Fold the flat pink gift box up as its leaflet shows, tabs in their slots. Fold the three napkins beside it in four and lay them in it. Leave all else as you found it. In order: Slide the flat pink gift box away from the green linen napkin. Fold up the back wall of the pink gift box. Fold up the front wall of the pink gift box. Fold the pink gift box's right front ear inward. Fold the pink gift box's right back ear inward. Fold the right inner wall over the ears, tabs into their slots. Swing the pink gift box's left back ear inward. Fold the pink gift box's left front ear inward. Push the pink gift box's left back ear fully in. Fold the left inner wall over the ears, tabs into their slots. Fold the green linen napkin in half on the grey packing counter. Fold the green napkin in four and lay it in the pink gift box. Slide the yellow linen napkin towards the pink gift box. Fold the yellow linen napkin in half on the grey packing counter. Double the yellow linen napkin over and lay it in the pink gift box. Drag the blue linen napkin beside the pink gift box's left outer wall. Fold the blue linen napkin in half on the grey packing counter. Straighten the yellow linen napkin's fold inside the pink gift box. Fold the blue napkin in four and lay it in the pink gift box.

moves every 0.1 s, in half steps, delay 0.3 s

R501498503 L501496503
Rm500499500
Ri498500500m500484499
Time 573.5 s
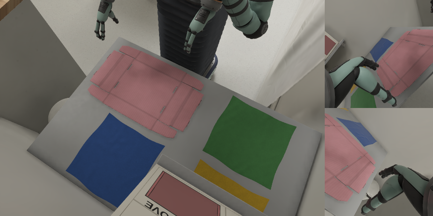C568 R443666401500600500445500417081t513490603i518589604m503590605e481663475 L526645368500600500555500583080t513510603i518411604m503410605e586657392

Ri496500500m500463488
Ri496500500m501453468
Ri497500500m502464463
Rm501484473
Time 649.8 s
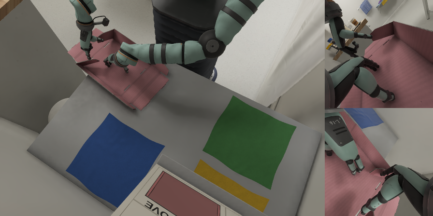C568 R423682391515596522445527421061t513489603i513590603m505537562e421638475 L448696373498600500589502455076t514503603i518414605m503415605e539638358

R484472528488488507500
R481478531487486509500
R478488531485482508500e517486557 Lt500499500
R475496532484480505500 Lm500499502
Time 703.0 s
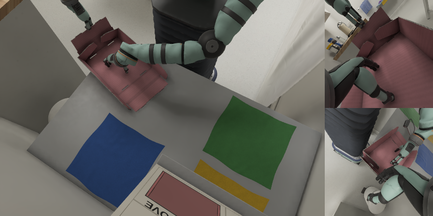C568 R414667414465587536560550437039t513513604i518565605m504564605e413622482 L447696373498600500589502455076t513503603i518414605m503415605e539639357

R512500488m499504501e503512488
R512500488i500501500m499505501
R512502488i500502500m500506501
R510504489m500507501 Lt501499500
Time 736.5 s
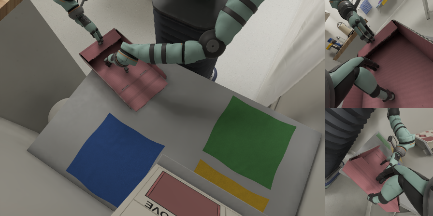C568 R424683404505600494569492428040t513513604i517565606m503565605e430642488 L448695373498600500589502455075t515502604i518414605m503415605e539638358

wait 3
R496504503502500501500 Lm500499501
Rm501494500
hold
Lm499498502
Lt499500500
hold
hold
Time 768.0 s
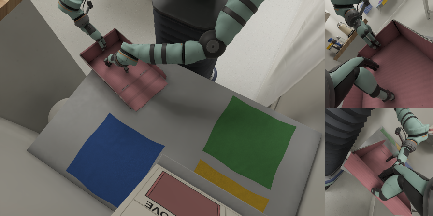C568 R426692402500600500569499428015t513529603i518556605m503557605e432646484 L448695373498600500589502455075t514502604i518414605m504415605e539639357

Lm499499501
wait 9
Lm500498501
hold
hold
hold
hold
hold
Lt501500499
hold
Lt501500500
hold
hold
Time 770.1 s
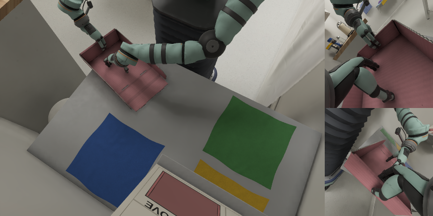C568 R426692402500600500569499428015t513529603i518556605m503557605e432646484 L448696373498600500589502455075t514502603i518414605m504414605e539639357

Lm500499501
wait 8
Lm499499501
Rt504528485m501486494
hold
hold
R499500502
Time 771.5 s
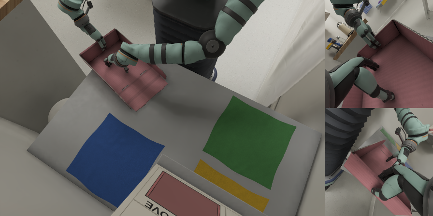C568 R426692402500600500569499428015t513529603i518556605m503557605e432646484 L448695373498600500589501455075t514502604i518414605m504414605e539639357

hold
hold
Lm499500501
hold
Lm499500501
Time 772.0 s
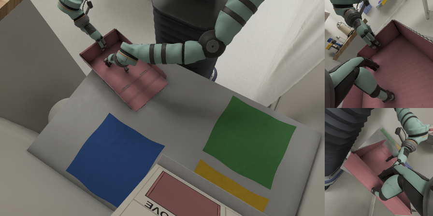C568 R426692402500600500569499428015t513529603i518556605m504557605e432646485 L448695373498600500589501455075t514502604i518414605m503414605e539639357

Lm499500502
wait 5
Lm499499501
hold
hold
Lm499499500
hold
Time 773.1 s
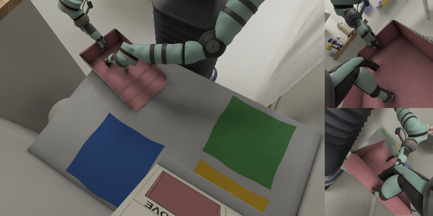C568 R426692402500600500569499428015t513529603i518556605m504557605e432646485 L448695373498600500589502455075t514502604i518414605m503415606e539639357

hold
hold
Lt500499500
hold
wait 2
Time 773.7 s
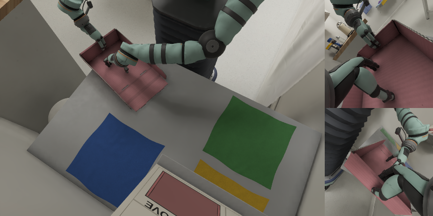C568 R426692402500600500569500428013t513529603i518555605m504556604e432646485 L448696373499600500589501455075t514502604i518414605m503415605e539639357

hold
hold
hold
hold
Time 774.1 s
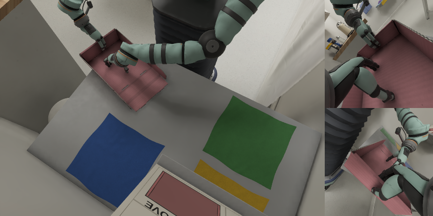C568 R426692402500600500569500428012t513530603i518554605m504555604e432646485 L448696373499600500589501455075t514502604i518414605m503414605e539639357

hold
hold
hold
hold
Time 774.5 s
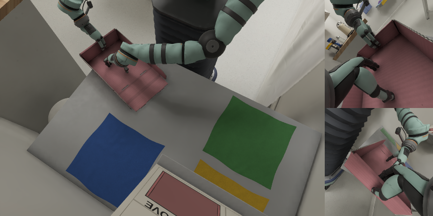C568 R426692402500600500569500428012t513530602i518554605m504555604e432646485 L448696373499600500589501455075t514502604i518414605m503414605e539639357

Lm499500501
Rm500490496
Lm499500501
Lm499500502
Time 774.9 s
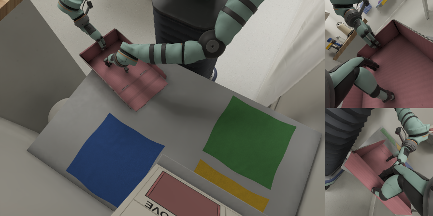C568 R426692402500600500569500428012t513530602i518554604m504554604e432646485 L448696373499600500589501455075t514502604i518414605m503414605e539639357

hold
hold
hold
hold
hold
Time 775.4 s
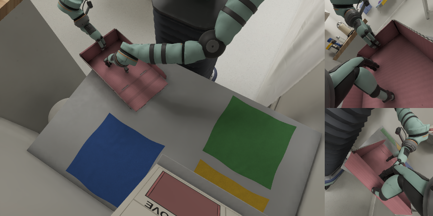C568 R426692402500600500569500428011t513530602i518553604m504554604e432646485 L448695373498600500589502455075t514502604i518414605m503415605e539639357

R500498500
hold
hold
hold
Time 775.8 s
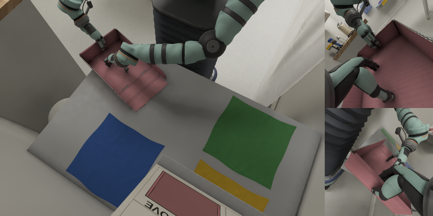C568 R426692402500600500569500428011t513530602i518553604m504554604e432646485 L448695373498600500589502455075t514502604i518414605m503415606e539639357

hold
hold
Lm499500500
hold
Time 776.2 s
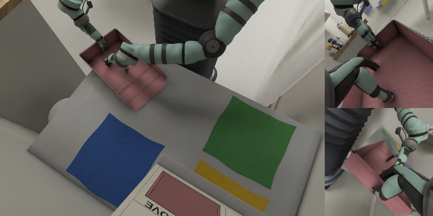C568 R426692402500600500569500428011t513530602i518553604m504554604e432646485 L448695373498600500589502455075t514502604i518414605m503415606e539639357

hold
hold
hold
hold
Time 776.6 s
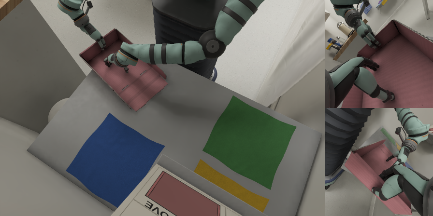C568 R426692402500600500569500428010t513530602i518553604m504553604e432646485 L448696373499600500589501455075t514502604i518414605m503415605e539639357

hold
hold
Rt503529485i499479491m501487495 Lm500500501
Lm500500502
